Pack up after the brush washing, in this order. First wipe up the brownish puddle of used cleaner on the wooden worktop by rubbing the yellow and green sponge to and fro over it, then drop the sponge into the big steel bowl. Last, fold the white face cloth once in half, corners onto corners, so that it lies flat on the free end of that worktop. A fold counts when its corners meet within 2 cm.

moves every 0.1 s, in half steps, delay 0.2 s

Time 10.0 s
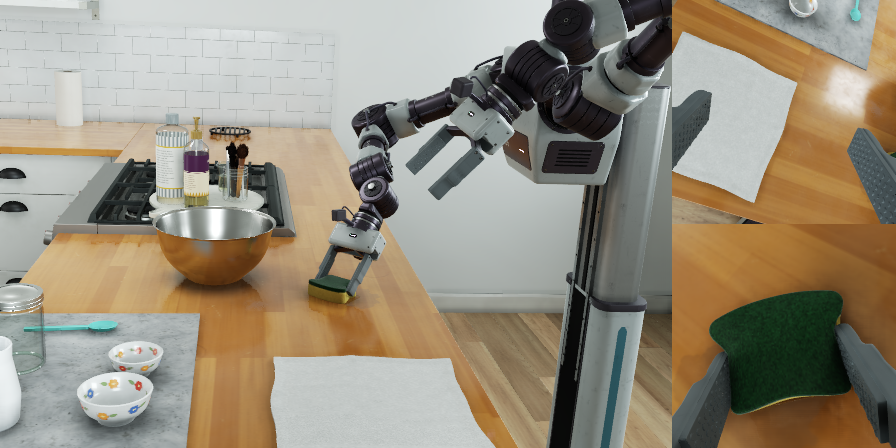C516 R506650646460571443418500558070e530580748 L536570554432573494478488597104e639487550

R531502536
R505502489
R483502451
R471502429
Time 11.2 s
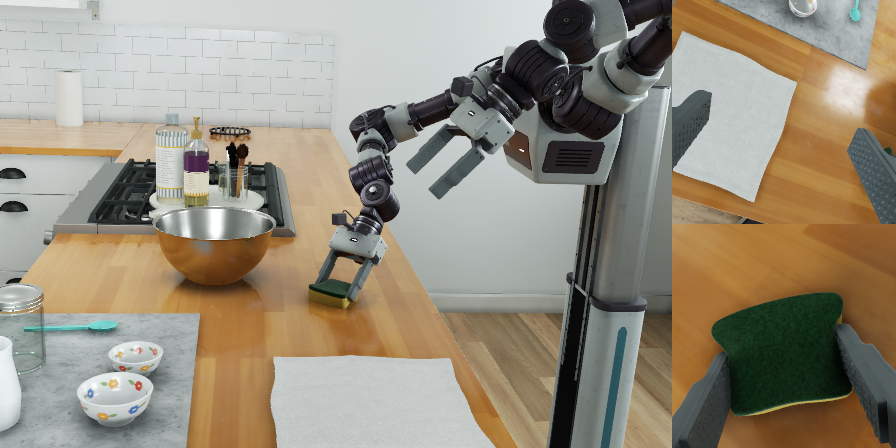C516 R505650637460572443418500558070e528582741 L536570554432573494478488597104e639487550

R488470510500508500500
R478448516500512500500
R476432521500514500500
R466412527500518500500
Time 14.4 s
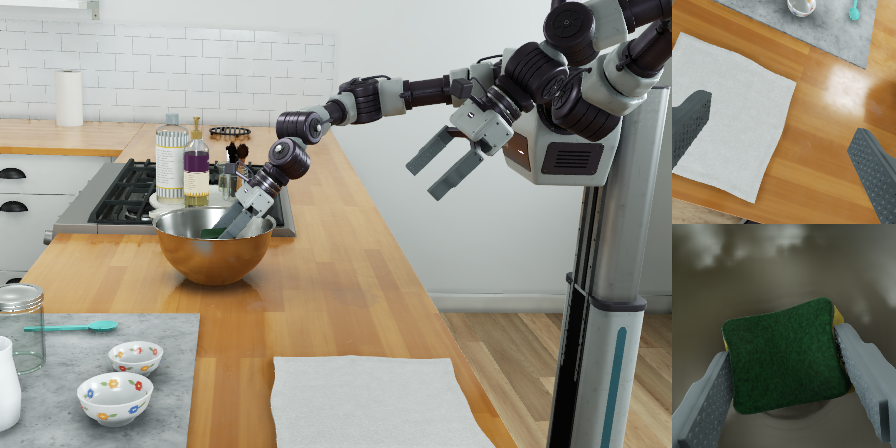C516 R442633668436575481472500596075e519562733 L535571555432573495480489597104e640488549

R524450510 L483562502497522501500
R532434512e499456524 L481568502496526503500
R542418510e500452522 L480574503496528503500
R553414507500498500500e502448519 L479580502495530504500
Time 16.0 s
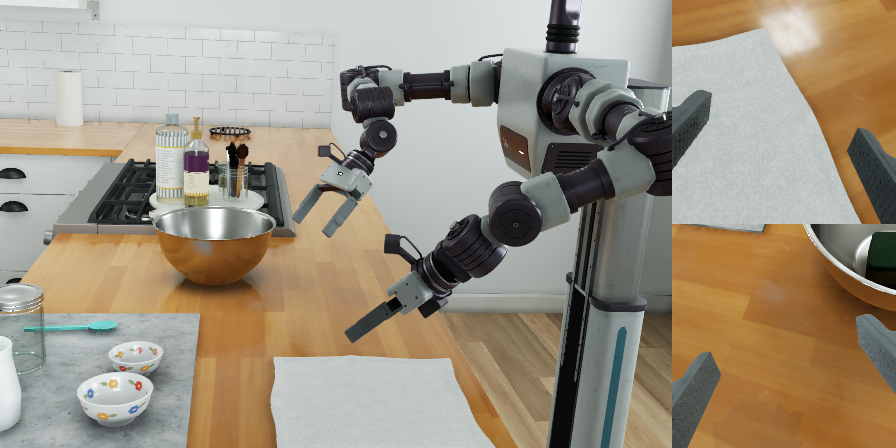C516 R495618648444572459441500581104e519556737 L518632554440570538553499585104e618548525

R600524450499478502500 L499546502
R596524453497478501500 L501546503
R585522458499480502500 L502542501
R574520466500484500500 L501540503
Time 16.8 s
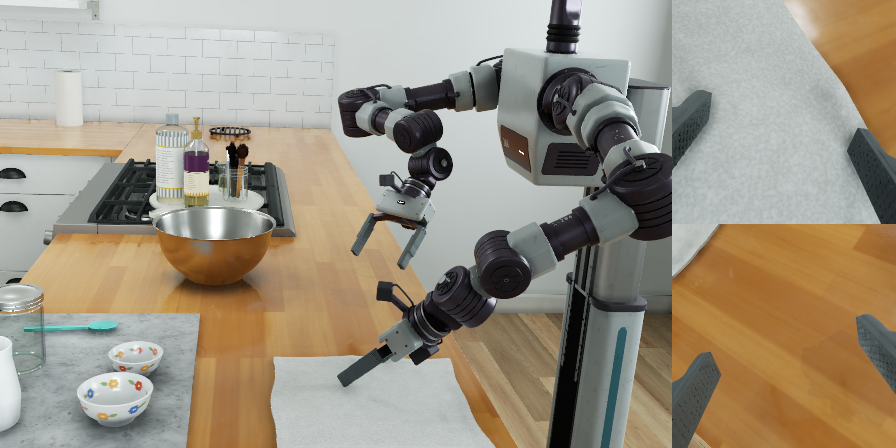C516 R527628631455571446423500563104e519566715 L517650554441570540557500582104e614565527

hold
hold
R501498503 L504508502
L502508510
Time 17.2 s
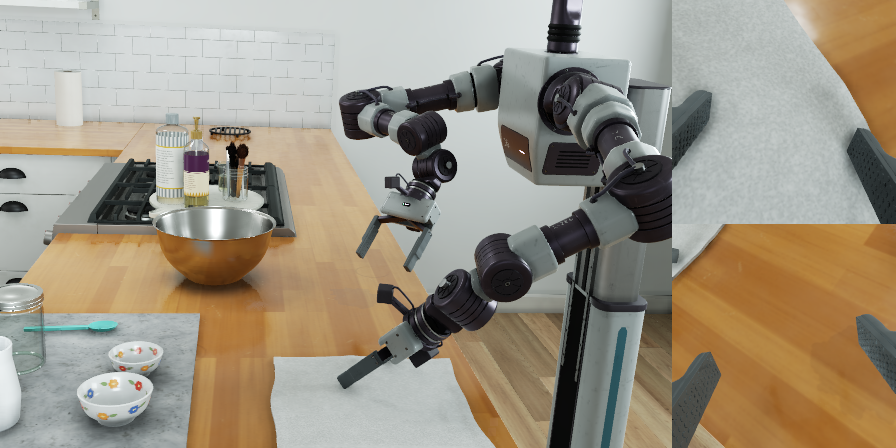C516 R529628630456571445422500562104e519567713 L517650554441570540556500583104e614566527

L500506522
L497504541
L496502556
L494502569
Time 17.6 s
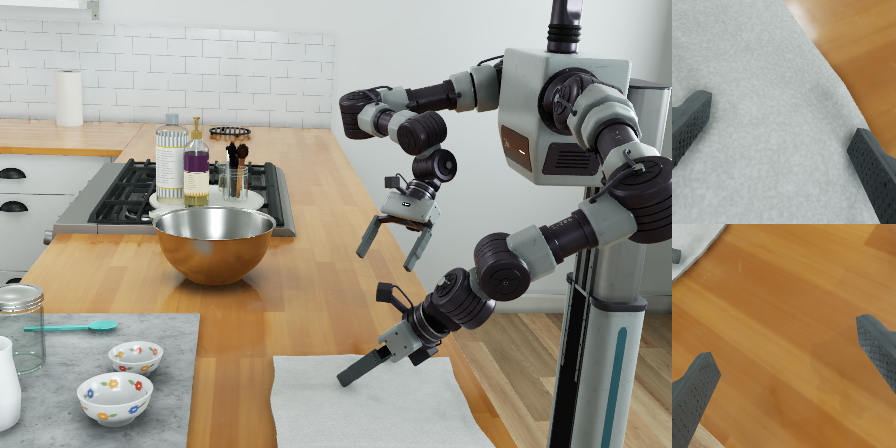C516 R529628630456571445422500562104e519567713 L517650556441570540556500583104e613566527

L492502572
L492502572
L492502572
L492502572
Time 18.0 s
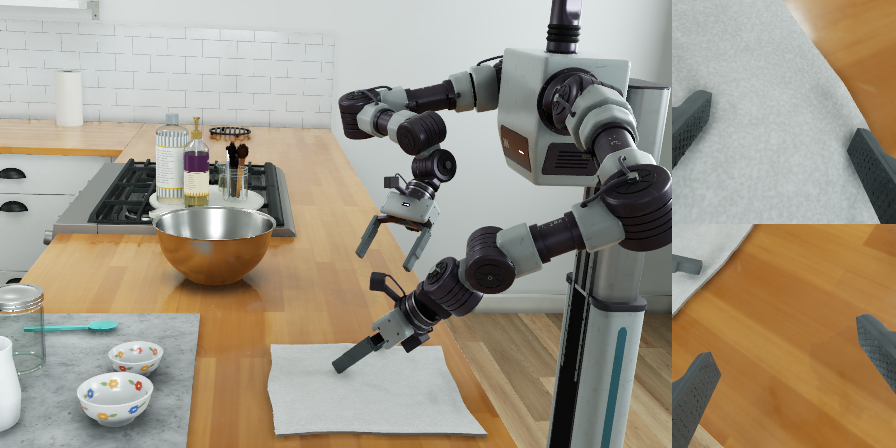C516 R529628630456571445422500562104e519567713 L515650568441570540556500583104e612569528

L491502574
L492502572
L493502571
L494502560
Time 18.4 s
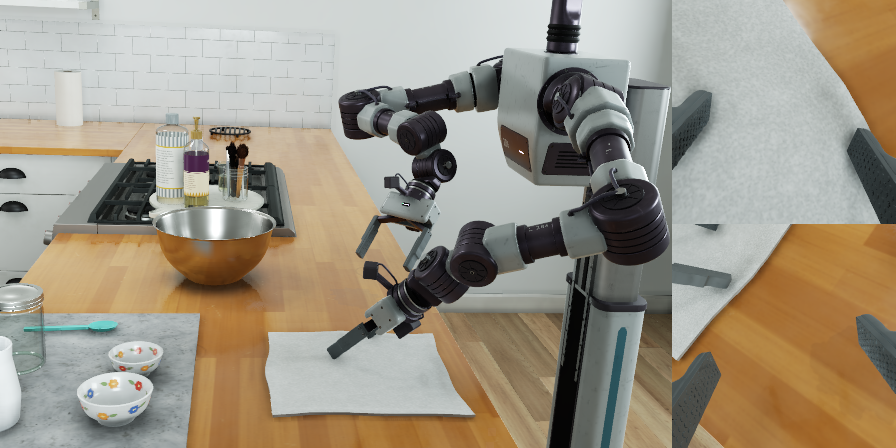C516 R529628630456571445422500562104e519567713 L513650582441570540556500583104e609575530

L496502547
L498502530
L501502516
hold
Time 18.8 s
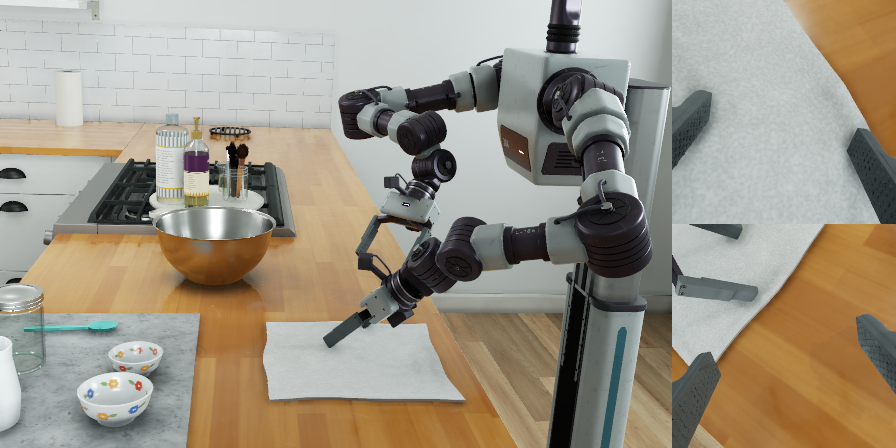C516 R529628630456571445422500562104e519567713 L511650592441570540556500583104e605581533

hold
hold
R505500494 L504486502
R510504485 L508468497
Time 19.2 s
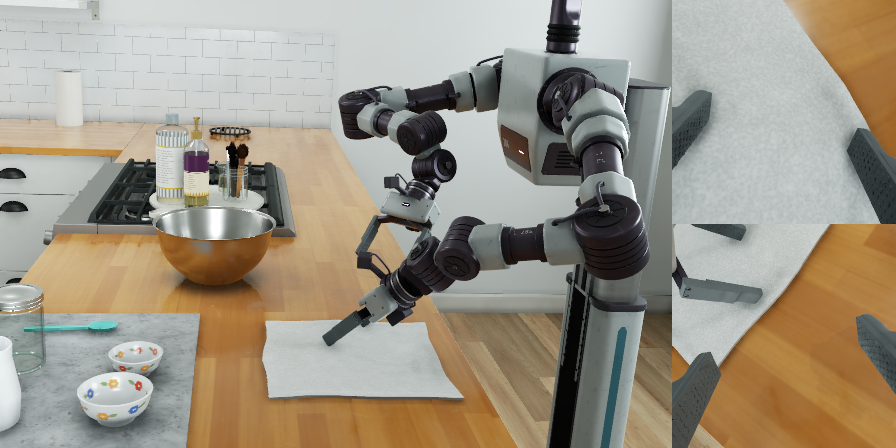C516 R529628630456571445422500562104e519567713 L511650593441570540556500583104e605582533

R514506478500498500500 L510444489
R516506474 L518432478500502500500
R518508469 L535444455
R521510464500498500500 L554468431499504497500
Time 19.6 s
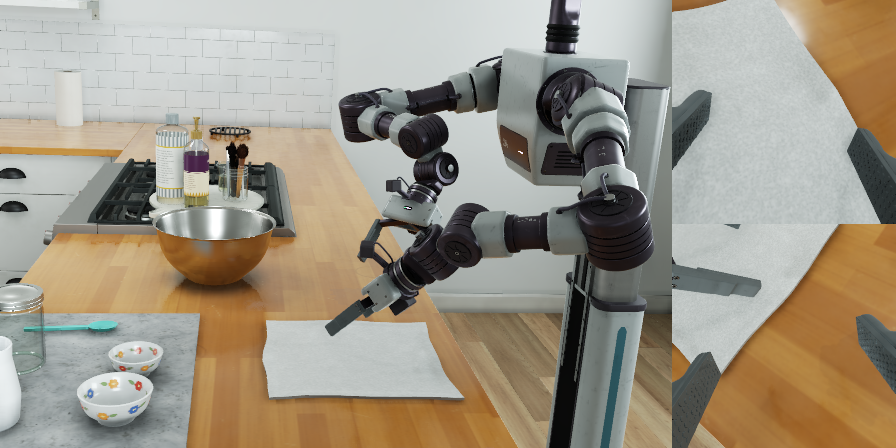C516 R530629626456571445421500562104e520568710 L512643592441571540556500583104e605578531

R523512456500496500500 L565488414
R524512449e512516463 L565494410500504500500
R524514449500498500500e514514460 L565500410500504500500
R523514451500498500500e514516460 L565500410
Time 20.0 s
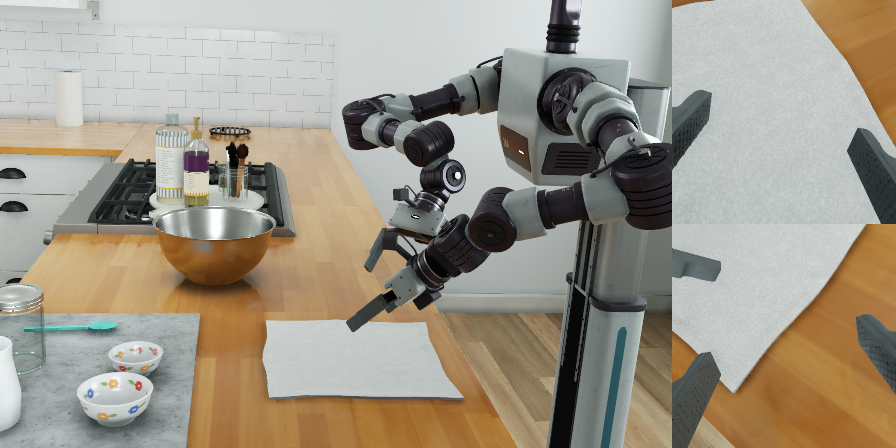C516 R534632618457571444420500560104e522571702 L522637577443571541558500581104e614561526

R522514457498496499500e516516470 L563502413498502499500
R520510461 L562502415498502499500
R516506470500498500500 L557500424
R516506474 L550500433500502500500
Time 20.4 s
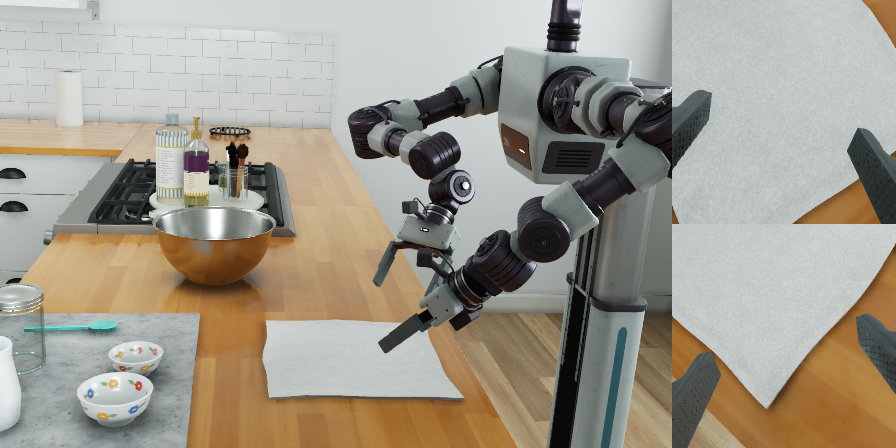C516 R538635608459571443419500559104e525574694 L535637558444572541560500580104e620542525

R513506480500498500500 L536500451500502500500
R511504483 L526500466
L514498485
R504498500 L506498496
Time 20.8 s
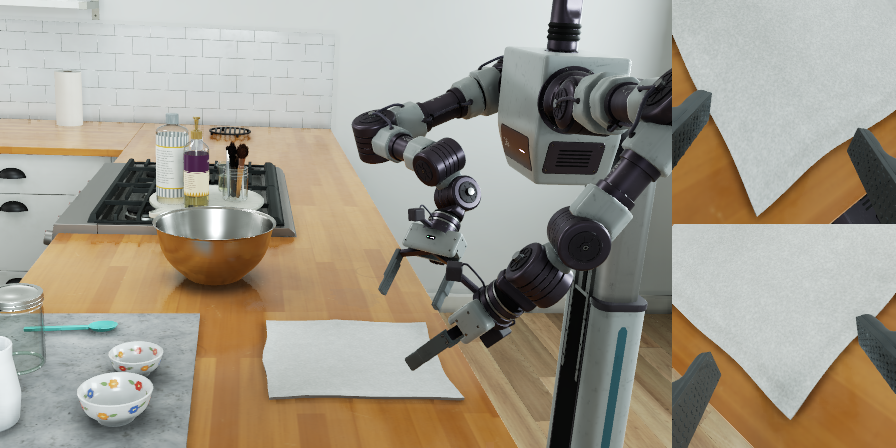C516 R540637602459572443419500558104e527575689 L544638545445572542561500579104e621533525

hold
hold
R504498502
hold
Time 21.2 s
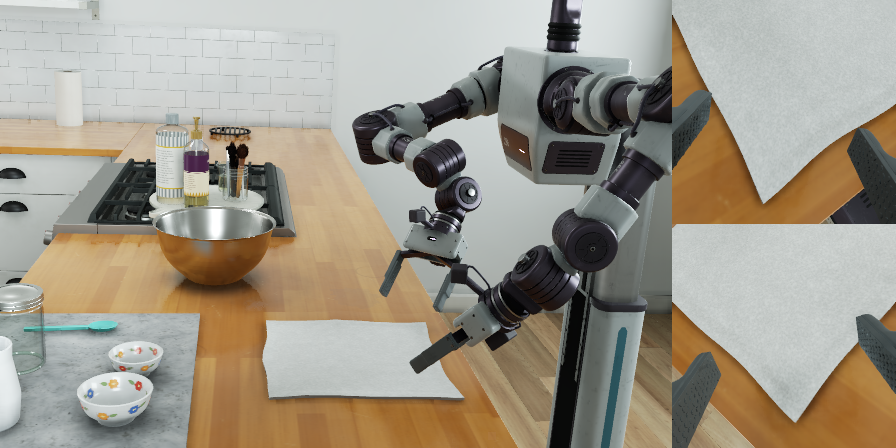C516 R540637601460571443418500558104e527575688 L545638544445572542561500579104e621533525

hold
L503496504
hold
L503496504
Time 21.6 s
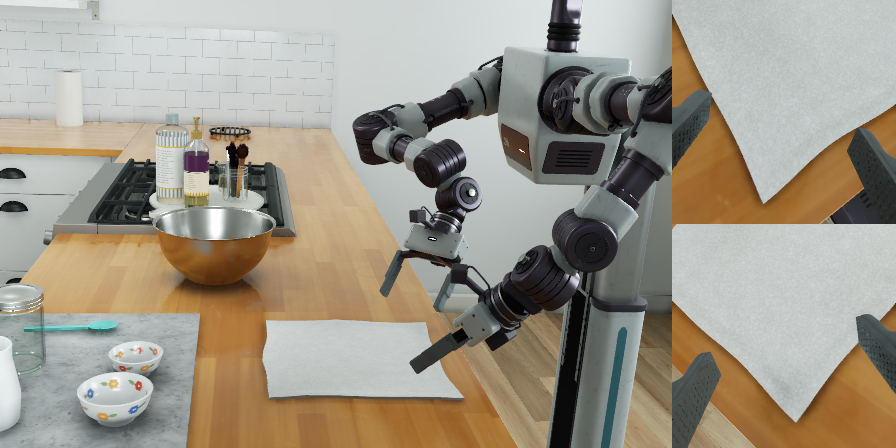C516 R541637601460571443418500558104e527575688 L545638544445572542561500579104e621533525

hold
hold
R502510501500500500460 L504510502500500500460
R504522502500500500460 L504522502500500500460
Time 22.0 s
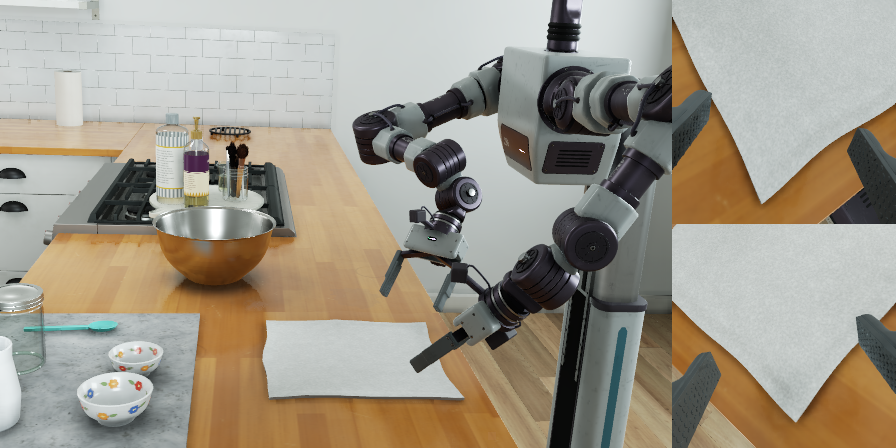C516 R540637601460571443418500558104e527575688 L545637544445572542561500579104e621532526

R504534502500500500460 L504534505500500500460
R504542502500500500460 L503542504500500500460
R504544500500500500460 L504544505500500500460
R504542500500500500467 L505542503500500500465
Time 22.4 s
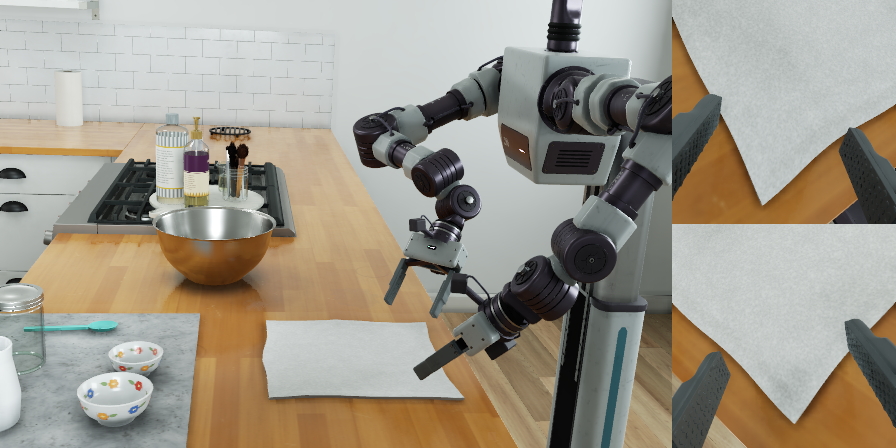C516 R541643601460572443418500558082e528577689 L545643544445572542561500579085e621536525

R504532500 L505534503
R504524502 L504524502
R504510502498500499500
hold
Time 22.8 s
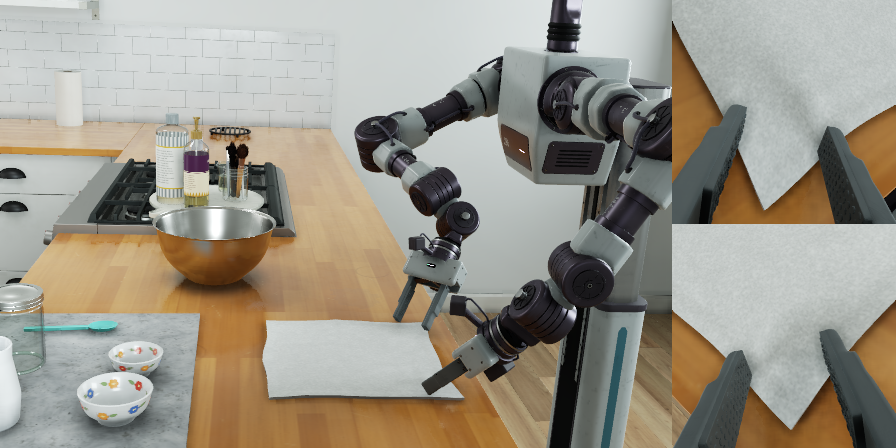C516 R541651600459572444419500558046e529579690 L546651545445572543561499579049e621544525

R503500504
hold
R501500503
L501500503
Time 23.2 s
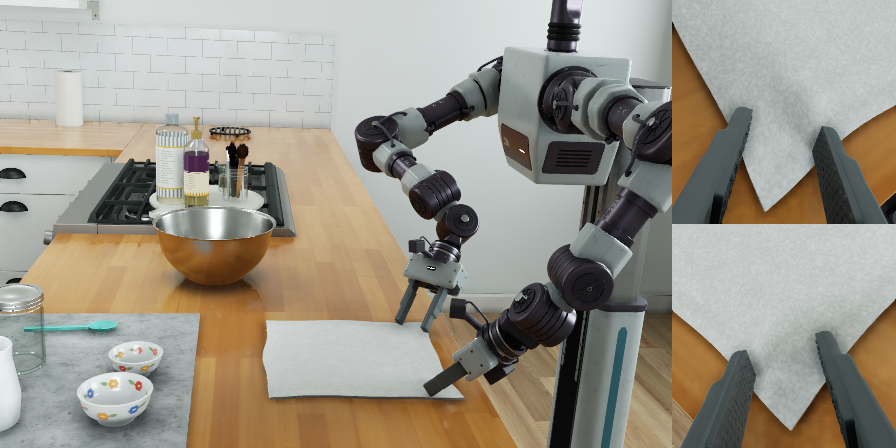C516 R541652601460572443419500558045e529579690 L546652545445572543561500579045e621546525

R501502503 L501502503
hold
R501502503 L504504502
R501504503
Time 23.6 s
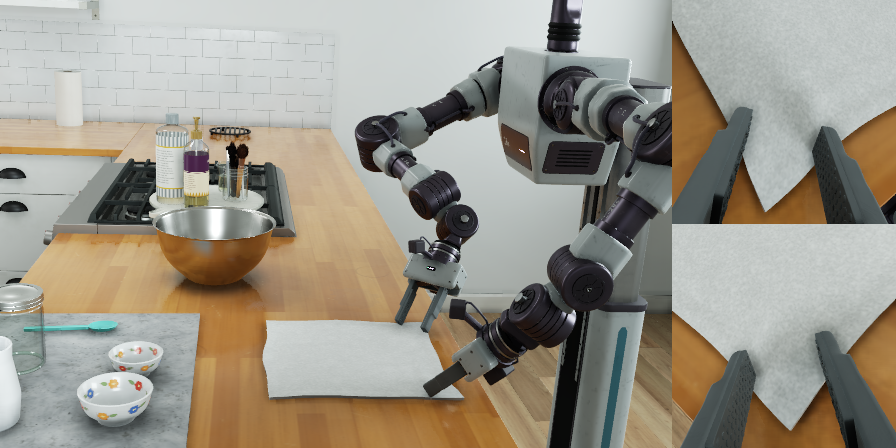C516 R541652601460572443419500558045e528579690 L546652545445572543561500579045e621546525

hold
hold
hold
hold
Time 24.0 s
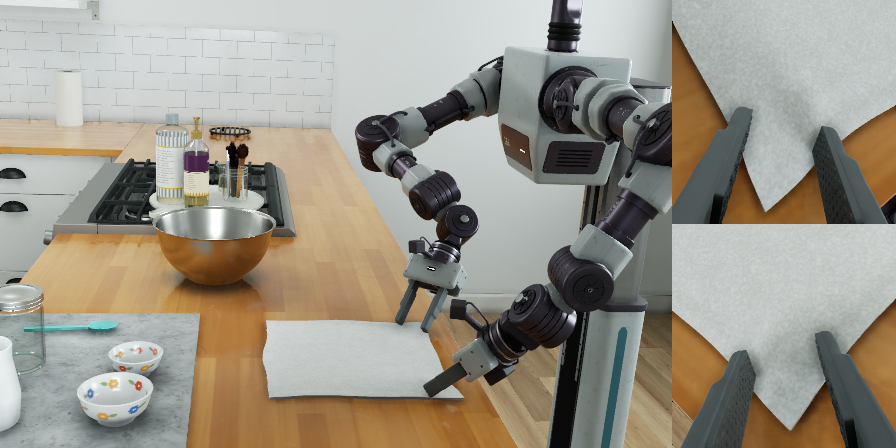C516 R541652601460571443419500558045e528579690 L546652545445572543561500579045e621546525

hold
R505504498 L504506506
R508506493503500499490 L505508512498500499490
R512508490501500498490 L509508518499500497490
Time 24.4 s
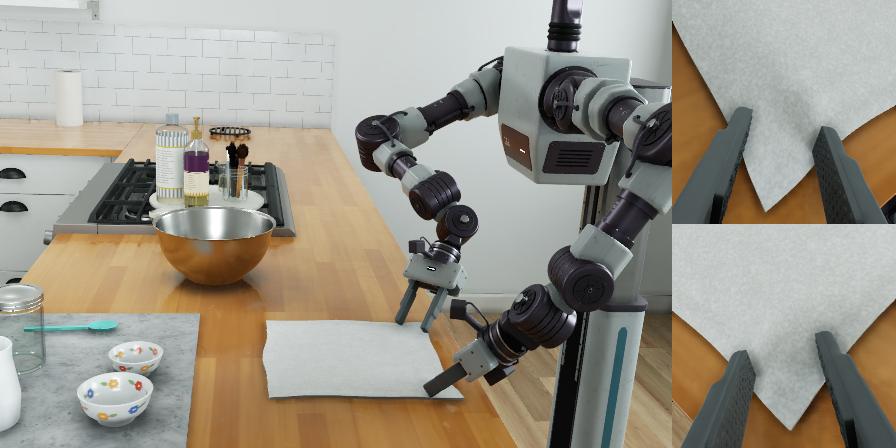C516 R541652601459571443419500558045e528579690 L546652545445572543561500579045e621546525

R514510487501500498490 L511510519501500498490
R513510489501500498490 L509510518501500498490
R513510489501500498490 L511510519501500498490
R508508493501500498490 L508510515501500498490
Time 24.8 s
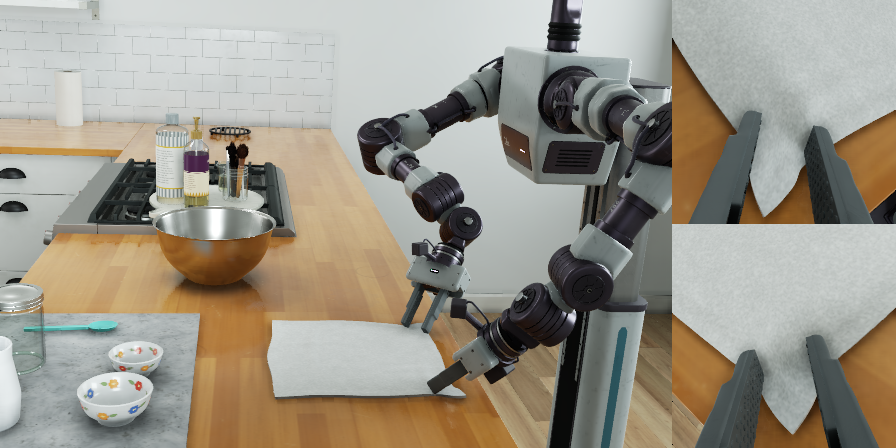C516 R543652599459572443419500558030e530580688 L546652547445572542561500579030e621546525

R506506496501498498490 L507508508499500497490
R504506500500498500491 L504506505499500497491
R502504501500500500494 L504506502498500499494
L504504502500500500500
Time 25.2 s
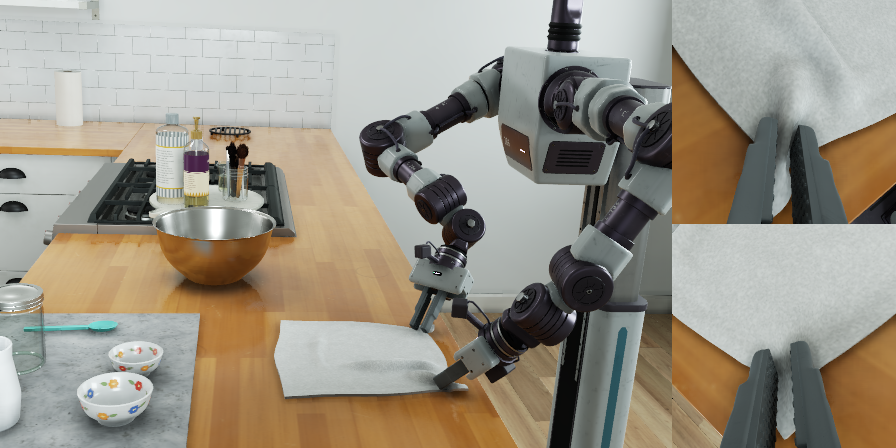C516 R544653597460572443419500558011e531581686 L547653549445572542561500579011e621547525

hold
hold
hold
L504504502499500497490
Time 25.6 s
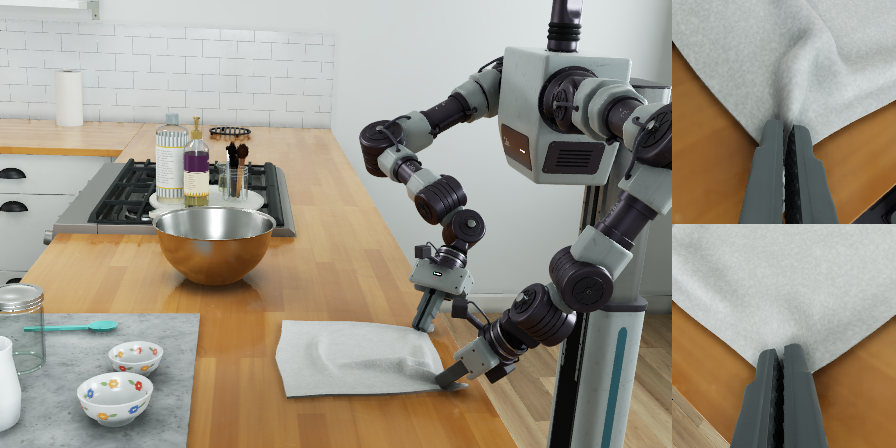C516 R544653597460572443419500558004e531581686 L547653549445572542561500579005e621547525

hold
L504504502500500500500
R501492503 L502492501
R498476504500498500500 L499476502
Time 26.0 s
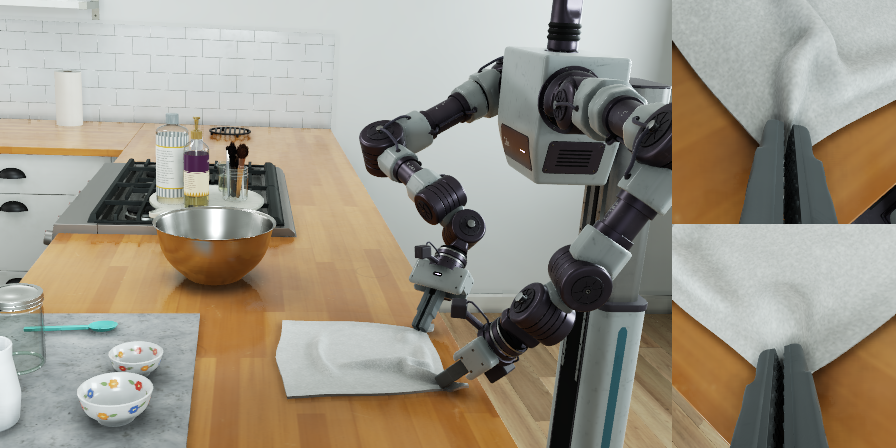C516 R544653597460572443419500558004e531581686 L547653549445572542561500579004e621547525

R492450503497496501500 L493450501500498500500
R488428505497494501500 L489428503501498503500
R486408506496494503500 L486408506503496504500
R484398505496494503500 L482396504504496505500
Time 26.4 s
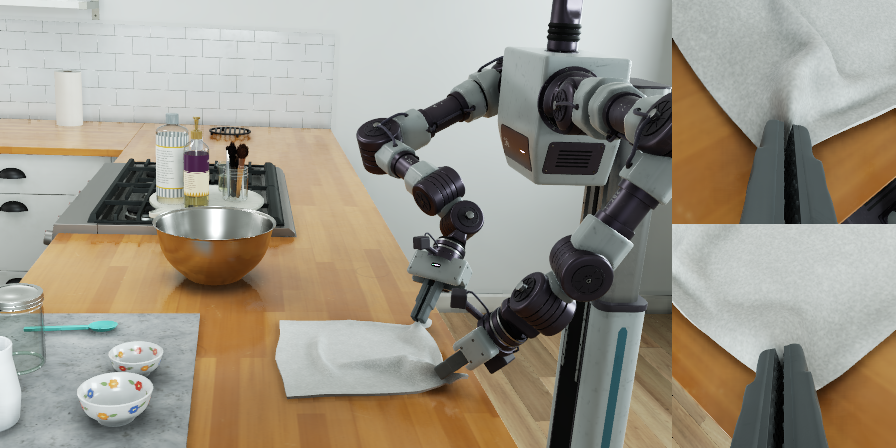C516 R543647597461571442418501557004e530580687 L546647549444572542560500580004e621542525

R485390503496492503500e480436494 L483388502504496505500
R487386503496492503500e480420490 L486386502503496504500
R494386504496494503500e480406485 L494386504503496504500
R502386505496494503500e487370482 L502386505502496505500
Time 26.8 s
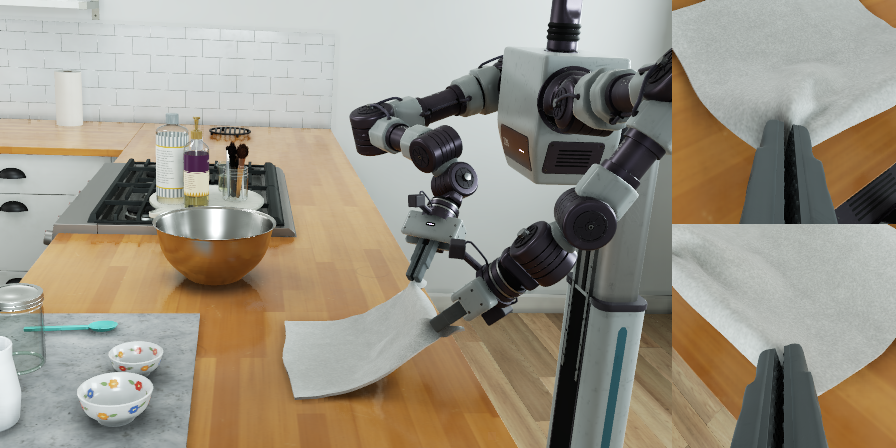C516 R539626598463569438415501552004e526571689 L542626549441569542558500582004e622526527

R511386505496494503500e492336480 L510386507502496505500
R517386506498494504500e505330489 L514386507503496504500
R520386508499494502500e513362497 L515386506503496504500
R519386507497494501500e518374514 L515388506503498504500
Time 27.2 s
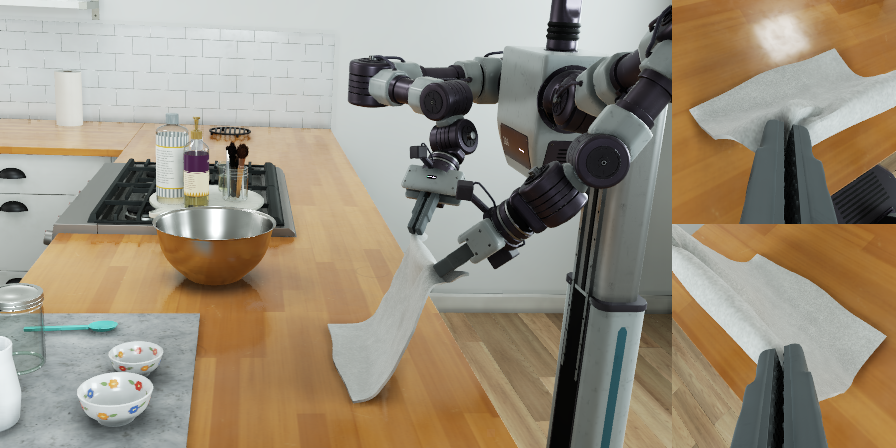C516 R539604598464567434412501548004e522546686 L542603549438567540555500583004e626507533

R502404505497494501500e515400528 L500406504503496504500
R482426504496496503500 L479428501503494504500
R459474501497500501500 L458476499503492504500
R443524498498504499500 L442526495502494501500
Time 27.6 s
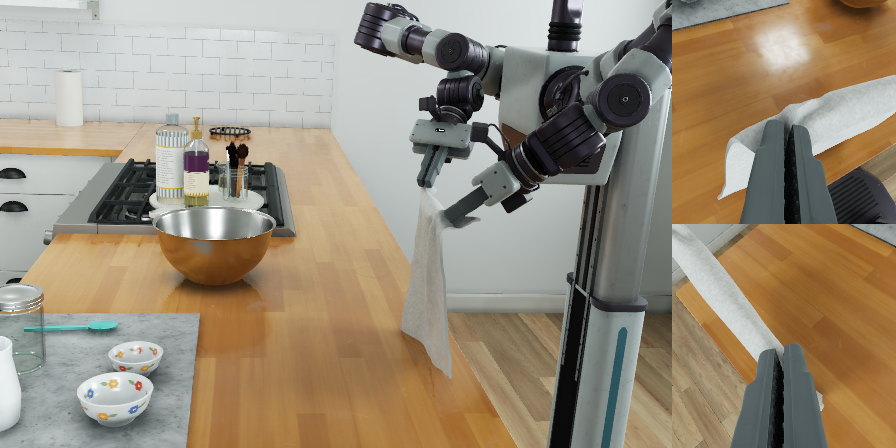C516 R541583599466565432411500545004e526519688 L544583550436565540553500585004e634493543

R433560495500506500500 L434560493500494500500
R434566493500506500500e475588523 L435566491500492500500
R437566497500506500500e478588520 L437562495499492502500
R439562500499508502500 L441560497497492501500
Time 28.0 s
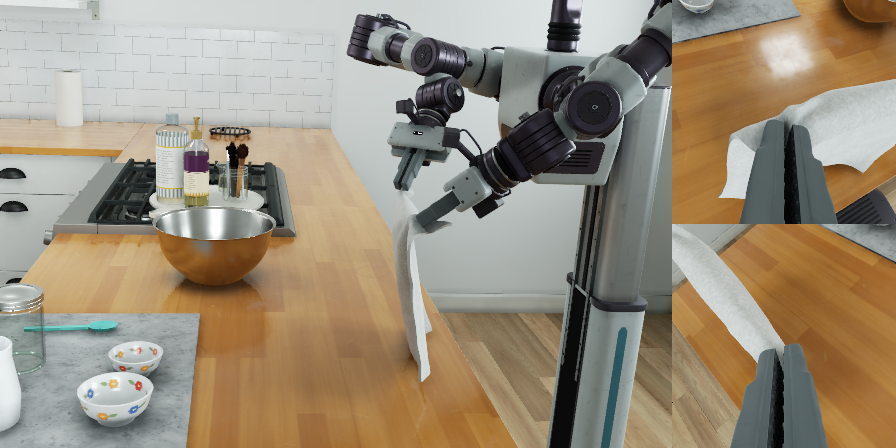C516 R529588598464565433412501547004e522525695 L532588549434565538550499587004e628498539

R438562502499508502500 L440560498498492499500
R436564501500508500500 L438562497498492499500
R436564498500508500500 L437562495498492499500
R438560498500508500500 L440558494498492499500
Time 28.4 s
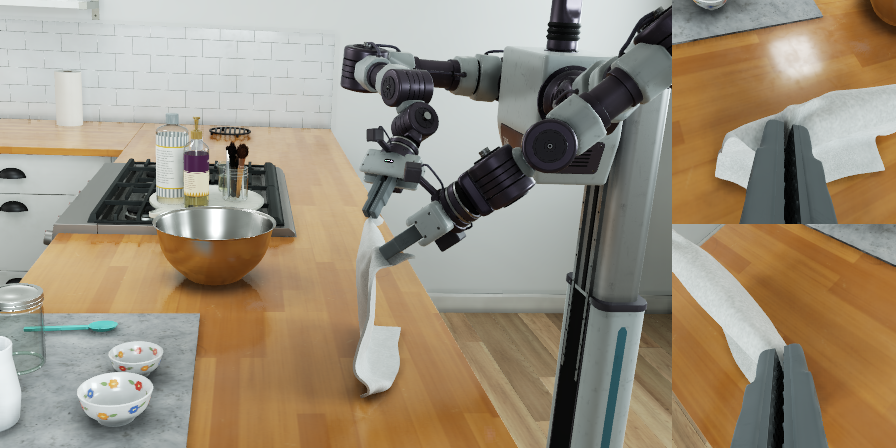C516 R516601597461565435414500552004e519540699 L519601548433565535546499589004e618512531

R445554497500506500500 L447552493498492499500e455574486
R452548498500506500500 L456546493
R455544499 L459542497497494501500
R463536501500504500500 L464534500
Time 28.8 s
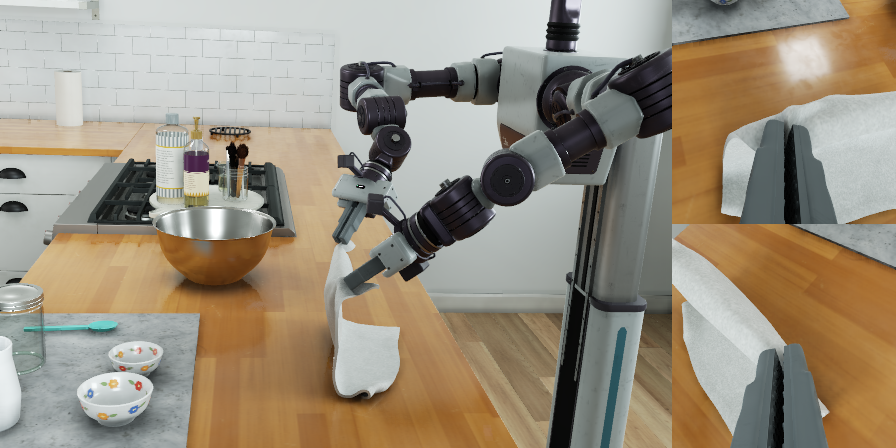C516 R503613596459566437417501556004e518550701 L506613546432566532541499591004e610529526

R474528502500504500500 L472524501500496500500
R487514503 L487512503
hold
L504498502
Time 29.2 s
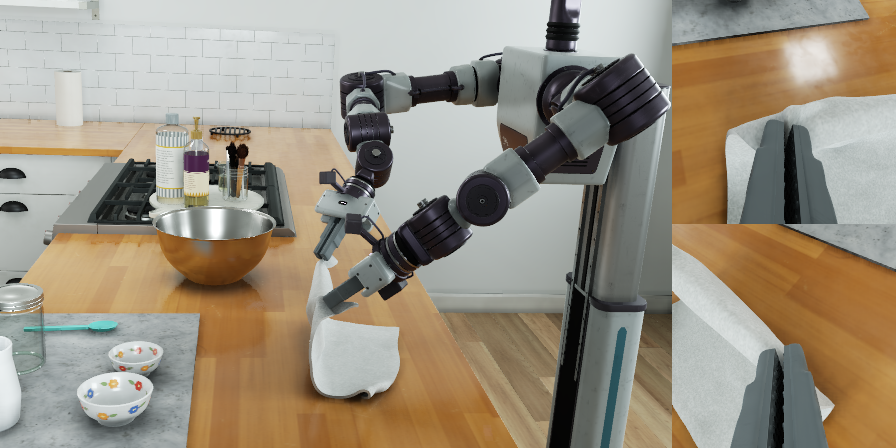C516 R496620596457566439418501558004e519556701 L499620545431566530539499592004e599532527

R504498502
hold
R501500503
hold
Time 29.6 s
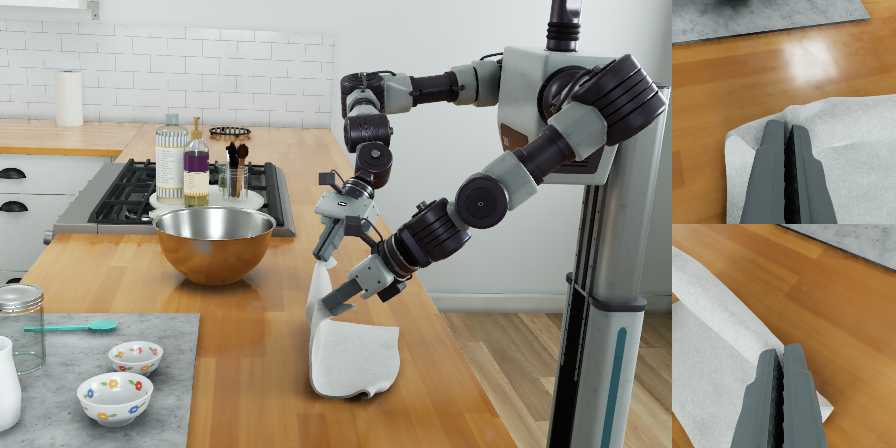C516 R496620596457566438418501558004e519556701 L499621545431566530539499592004e598532527

L504496502
L504496502499498502500
hold
hold
